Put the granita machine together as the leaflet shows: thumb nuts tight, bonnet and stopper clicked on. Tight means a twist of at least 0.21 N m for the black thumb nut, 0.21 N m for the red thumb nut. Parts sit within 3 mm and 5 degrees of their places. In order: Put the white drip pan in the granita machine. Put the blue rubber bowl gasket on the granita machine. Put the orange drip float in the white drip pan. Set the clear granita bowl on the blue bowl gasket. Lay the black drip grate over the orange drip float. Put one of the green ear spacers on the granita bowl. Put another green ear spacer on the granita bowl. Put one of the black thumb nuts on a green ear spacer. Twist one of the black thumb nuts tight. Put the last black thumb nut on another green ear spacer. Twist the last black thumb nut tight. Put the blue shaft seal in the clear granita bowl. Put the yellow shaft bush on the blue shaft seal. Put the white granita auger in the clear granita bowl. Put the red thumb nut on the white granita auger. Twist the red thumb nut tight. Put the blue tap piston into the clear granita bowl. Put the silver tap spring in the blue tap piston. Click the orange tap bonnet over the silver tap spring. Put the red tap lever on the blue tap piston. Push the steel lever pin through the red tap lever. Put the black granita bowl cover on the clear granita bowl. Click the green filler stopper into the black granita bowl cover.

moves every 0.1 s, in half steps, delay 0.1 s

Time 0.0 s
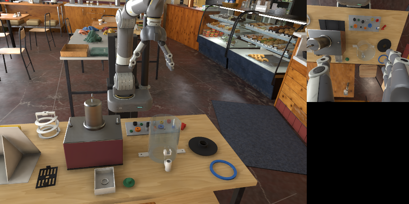C528 R502582493500600500598500520152t500408676i530590678m500590678r470590678e463545578

hold
Ri500503499r500503499
Ri500513494r500513494
Ri500520490r500520490
Ri500527483r500527483
Ri500521485r500521485
Ri500513490r500513490
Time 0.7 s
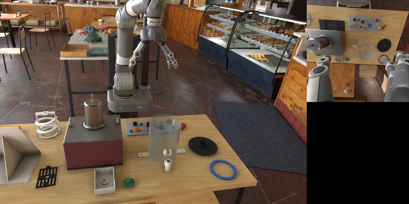C528 R502582493500600500598500520152t500407676i530615665m500590678r470615665e463545578

Ri500507494r500507494
hold
Rt500501500m500499500
R497504492500502500500t500509500m500491500
R491512482500504500500t500512500m500488500
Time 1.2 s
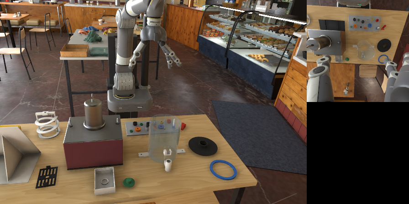C528 R502582493500600500598500520152t500408676i530625657m500589678r470625657e463545578

R481526462500510500500t500507500m500498500
R472542441500516500500t500507502i500497503m500489503r500497503
R465554426499524498500t500500499i500500501m500497499r500500501
R459560418497530500500t500501499m500498499
R455564416496534501500t500500499m500502499
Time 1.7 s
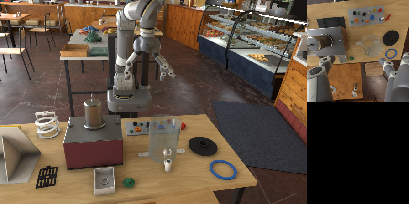C528 R495593478500600500600500504133t500419677i530624657m500575679r470624658e464546571

R456568413494538499500t500512502i500498502m500483502r500498502
R457570415496542498500t500501500i500501499m500500499r500501499
R455572416494544499500t500507501i500499500m500491501r500499500
R456574417496546501500t500496498i500502498m500509498r500502498
R456574420496548501500t500496499i500504496r500504496
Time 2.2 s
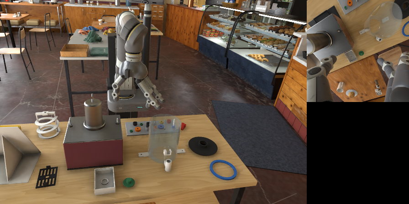C528 R483612455499600498594500465122t500425677i530621661m500569680r470621661e465549555

R457578422494548502500i500503497r500503497
R457580425494548502500i500505496r500505496
R457582427494546502500r500503497
R456586430494546502500m500501500r500505496
R457592437496544501500r500504496
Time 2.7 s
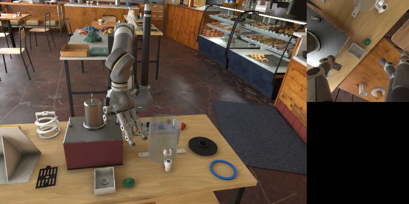C528 R470635434496600497568500427133t500420676i530623659m500577678r470621660e466558536

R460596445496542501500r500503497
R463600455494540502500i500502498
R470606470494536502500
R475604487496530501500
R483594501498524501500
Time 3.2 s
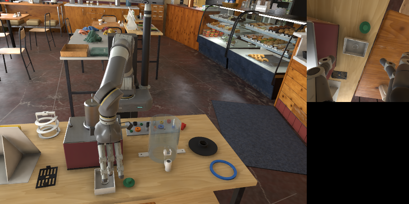C528 R460663422493600497535499406135t500420676i530623658m500578678r470625657e467569521

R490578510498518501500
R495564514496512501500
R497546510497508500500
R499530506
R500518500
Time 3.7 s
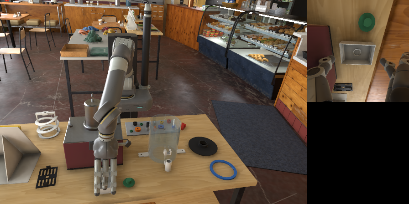C528 R458681424492600497522499402135t500420676i530623659m500578678r470625657e467573517

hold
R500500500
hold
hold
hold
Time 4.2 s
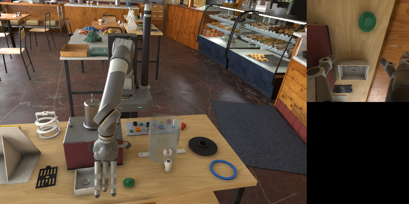C528 R458683424492600497522498403135t500420676i530623659m500578678r470625657e467573516

Rt500501500i500502498m500499500
R501500494500510500500t500509500m500491500
R499500486500522500500t500512500m500488500
R494500479500538497500m500488500
R487500480500556497500t500507500m500495500
